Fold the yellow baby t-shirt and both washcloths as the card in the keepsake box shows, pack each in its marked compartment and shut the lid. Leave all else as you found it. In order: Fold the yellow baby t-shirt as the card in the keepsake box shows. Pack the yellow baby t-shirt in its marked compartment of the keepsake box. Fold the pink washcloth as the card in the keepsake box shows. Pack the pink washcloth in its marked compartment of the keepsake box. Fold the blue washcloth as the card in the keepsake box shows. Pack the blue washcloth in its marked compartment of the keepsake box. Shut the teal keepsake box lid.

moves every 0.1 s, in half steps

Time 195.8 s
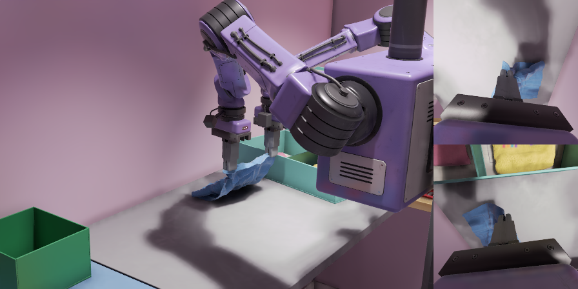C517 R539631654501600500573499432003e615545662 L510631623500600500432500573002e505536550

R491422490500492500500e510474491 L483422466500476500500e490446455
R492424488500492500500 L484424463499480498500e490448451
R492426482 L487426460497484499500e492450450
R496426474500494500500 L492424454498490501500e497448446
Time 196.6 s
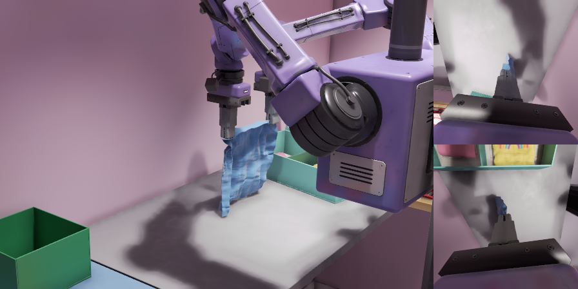C517 R538606644500600500578500438003e619534657 L508606607500600501421499562002e504518532

R510446440 L515446430497494499500
R511460437500496500500 L515460430497494499500
R511472437500496500500 L515472428
R515482434500494500500e499486492 L518482425498496501500
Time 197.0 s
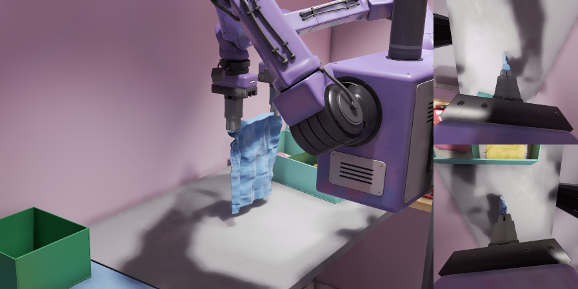C517 R540600634500600500580500440003e620529654 L511599596500600500420500560002e506511520

R516490432 L518488420498496501500
R518494427499494498500 L522494417498494501500
R520496424 L522496417
R518498433 L520498426498496501500e503488438
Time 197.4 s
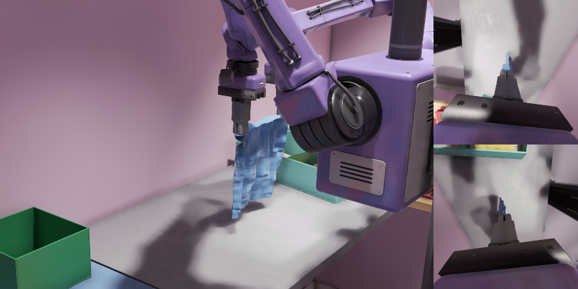C517 R543598623501600500581499442003e619526653 L515598584500600500418500557002e507507509

R514498447500498500500 L515500443
R511502469 L509500463
hold
R502502499
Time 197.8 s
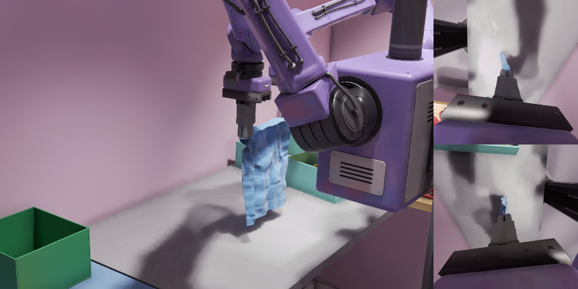C517 R545598616500600500582499443003e618524651 L517598577500600501418500557002e508506502

hold
hold
hold
hold
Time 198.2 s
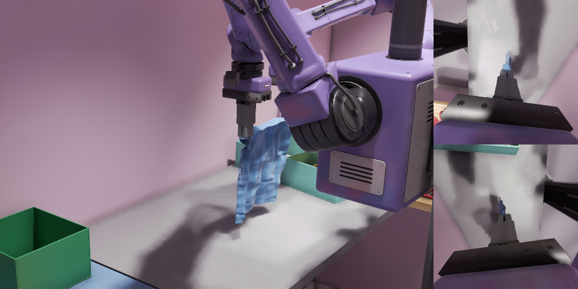C517 R545598616500600499582499443003e618524651 L517598577500600500418500557002e508506502

hold
L498502501
hold
hold
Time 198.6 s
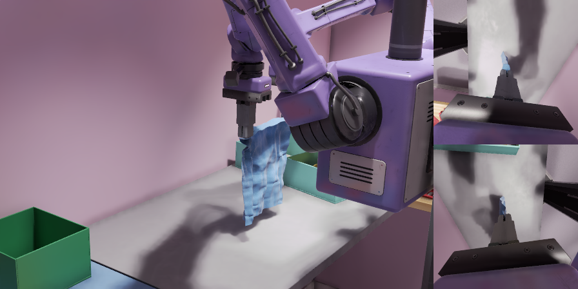C517 R545598616500600499582499443003e618524651 L517598577500600500418500557002e508506502

hold
hold
hold
hold
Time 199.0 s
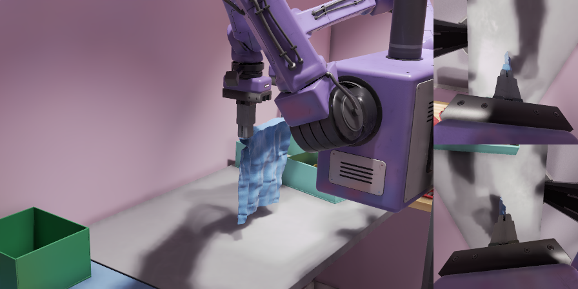C517 R545598616501600499582499443003e618524651 L517598577500600500418500557002e508506502

hold
hold
hold
hold
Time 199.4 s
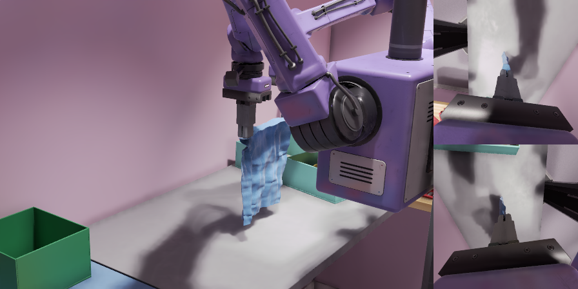C517 R545598616501600499582499443003e618524651 L517598577500600500418500557002e508506502

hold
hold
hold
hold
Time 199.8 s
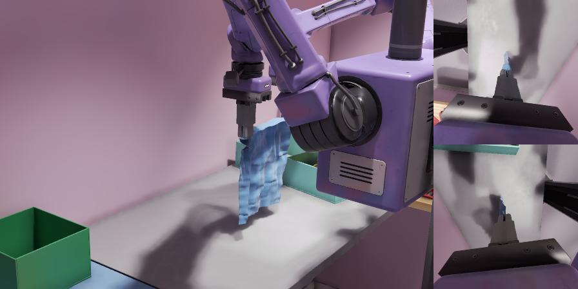C517 R545598616501600499582499443003e618524651 L517598577500600500418500557002e508506502

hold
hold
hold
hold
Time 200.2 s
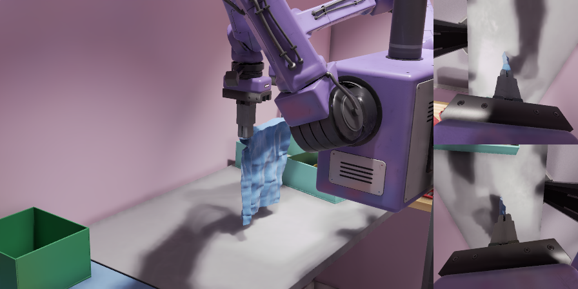C517 R545598616501600499582499443003e618524651 L517598577500600500418500557002e508506502

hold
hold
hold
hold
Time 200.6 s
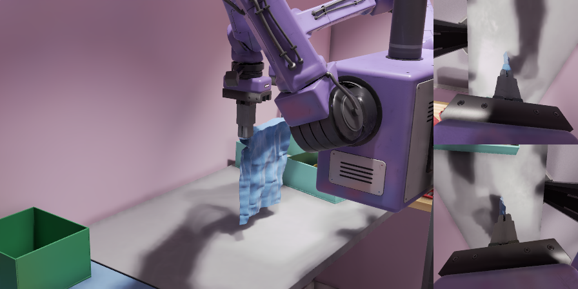C517 R545598616501600499582499443003e618524651 L517598577500600500418500557002e508506502

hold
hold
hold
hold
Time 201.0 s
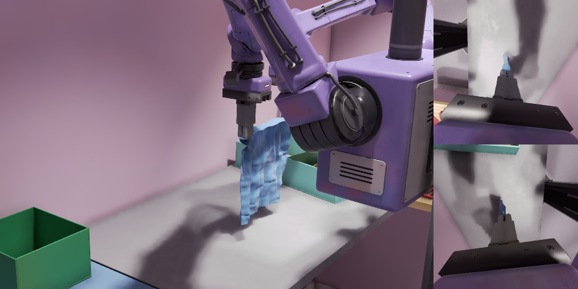C517 R545598616501600499582499443003e618524651 L517598577500600500418500557002e508506502

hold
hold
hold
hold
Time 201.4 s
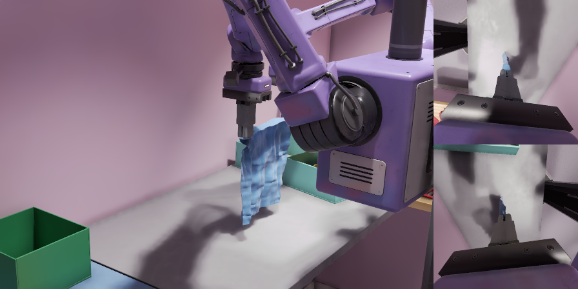C517 R545598616501600499582499443003e618524651 L517598577500600500418500557002e508506502

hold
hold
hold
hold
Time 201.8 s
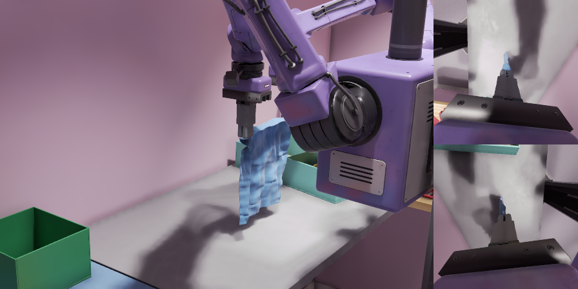C517 R545598616501600499582499443003e618524651 L517598577500600500418500557002e508506502

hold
R502502499 L499502498
R505510488 L508512491
R508522479 L514524485497500499500
R508538479496498495500 L514540485494500494500
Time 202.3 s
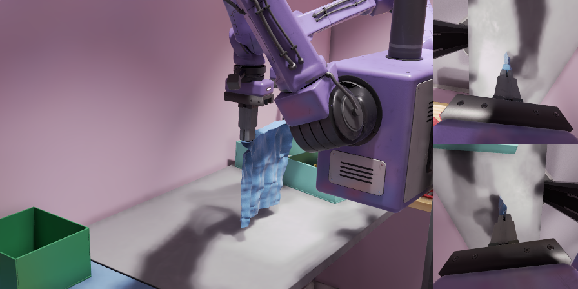C517 R545599615501600500582499443003e618524651 L518599576500600500418500557002e508506502

R501552485492498488500 L508552493490500489500
R490560501488498483500e452530513 L493562504486500482500
R479564513485500480500e442538515 L480564515485500480500
R469562522488500481500e442542515 L468562523488500481500
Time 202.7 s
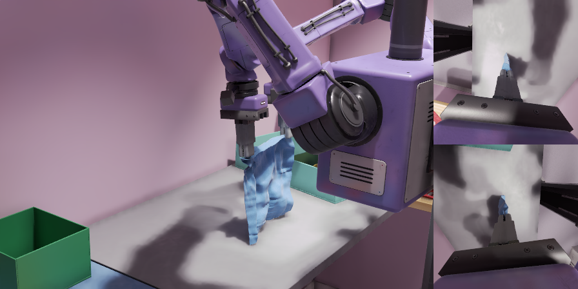C517 R544610614510599493582487444003e611527652 L517610576510599492418513556002e503510509

R462558527489500485500 L462558527491500484500
R457554529492500488500 L457554531492500488500
R454552532493500490500 L454552534493500490500
R450552535493500492500 L450552535493500492500
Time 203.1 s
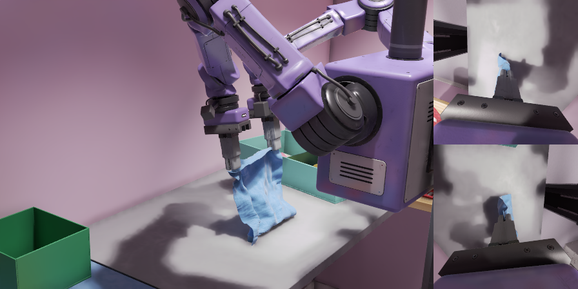C517 R537619619518598488581478445003e601534653 L510619581518598487420522555002e496518517

R449554537493500492500 L449552537495500491500
R449554537 L448552536
R450554535 L450554535499500496500
R452554534500500500500 L452554534
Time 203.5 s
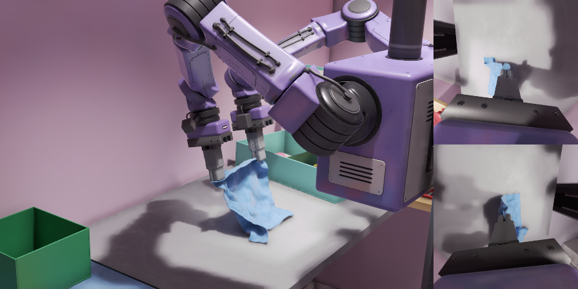C517 R529627624522596485580474445003e592541652 L503627586521596485421526555002e491527525

R452554534e458548495 L452556534
R452556534e460552494 L452556534
R452556534 L452556534
R452556534 L452556534
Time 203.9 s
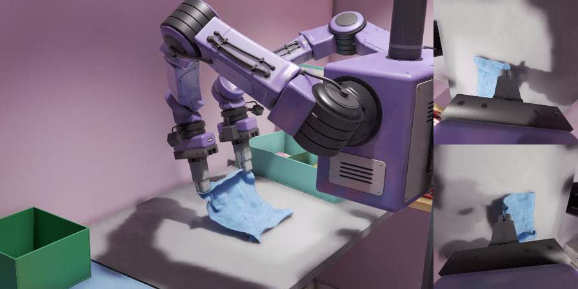C517 R521636630522596485580473446003e585549651 L495636592522596484421527555002e489536531

R452556534 L452556534
R452556534503500503500 L452556534501500504500
R450556535504500505500 L450556535504500505500
R450556535504500507500 L450556535504500507500
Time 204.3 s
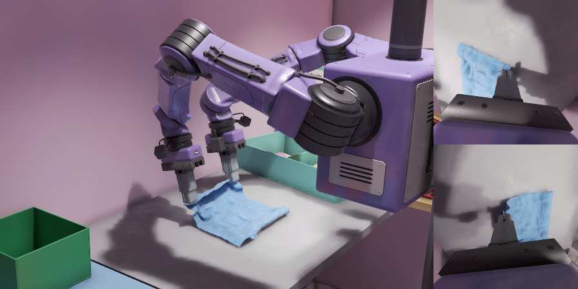C517 R512646636521597486580475445003e578558648 L485647598520597485420525555002e488546537

R450556535504500507500 L448556536504500507500
R447552538507500508500 L447552536507500508500e502560525
R445546539508500512500 L445546539507500510500e504556520
R450534535511500513500 L452534534510500511500
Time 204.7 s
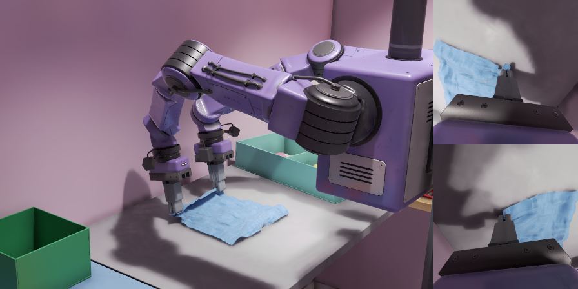C517 R503655642516598489581480445003e572567643 L477655604516598488420520556002e489556542

R461522527508500512500 L461522527508500512500
R475510519507500508500 L476510518
hold
hold
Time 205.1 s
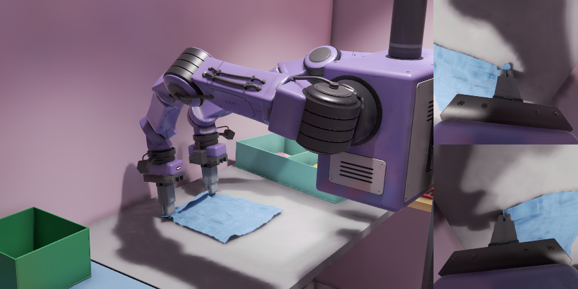C517 R499657645512599492582486444003e569570640 L473657607512599491419515556002e489559544

hold
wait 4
L501498497
hold
hold
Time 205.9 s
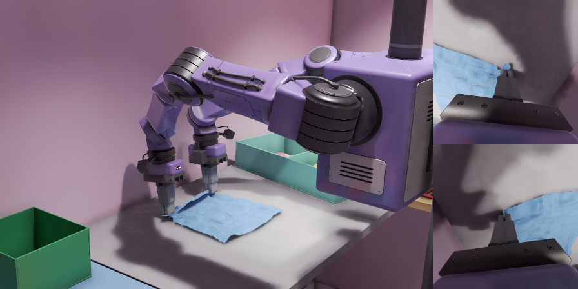C517 R499657645512599492582486444003e569570640 L473657607512599491419515556002e489559544

L500500500
hold
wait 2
Le494508494
Le490512489
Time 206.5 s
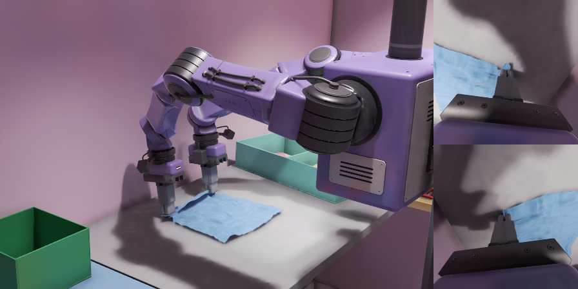C517 R499657645512599492582486444003e569570640 L473657607512599491419515557002e489559544

R502498499 L501498497e486512483
R503488497501500504500 L503488497503500503500e489490487
R508474493504502507500e521470525 L508476493504500507500
R517458488507502510500 L516462491508502512500
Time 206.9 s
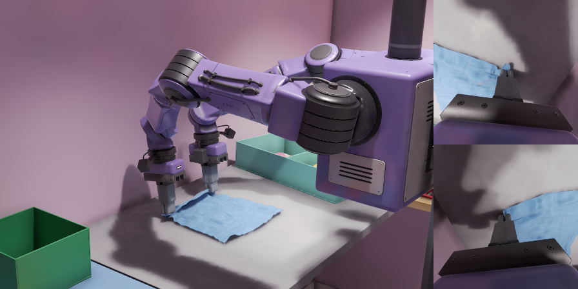C517 R499656645510599493582488444003e571568642 L473656606510599492419513557002e487559541

R525446481511502513500 L523452486509502514500
R536444474511502515500 L529448480511504515500
R541448470509502516500 L534452474511504513500
R546454466509502514500 L539458471511504513500
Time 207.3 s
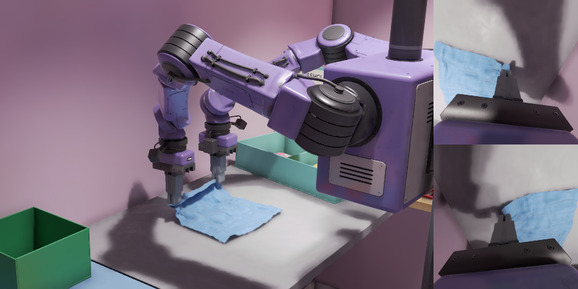C517 R504647641502600499582498442003e578555648 L477648604501600498419502559002e487546536

R549460463509502514500e554438523 L541464470509502514500
R552468460509502514500 L545470469509502514500
R556474459509502514500 L546476466509502514500
R558484458508502512500 L550486465509504514500
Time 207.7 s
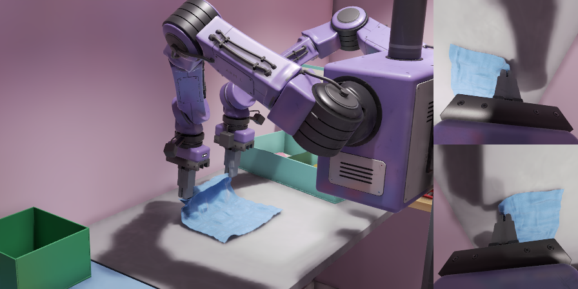C517 R511642636494600504581507441003e587545651 L483643599494600503420494559002e491534532

R558492458510502511500 L549492463509504514500e534446493
R557498456510502511500e529462499 L550498465509504514500e539450502
R557502456509502514500 L548502466509502514500e547452508
R557510456509502514500 L550510465509502514500e560454523
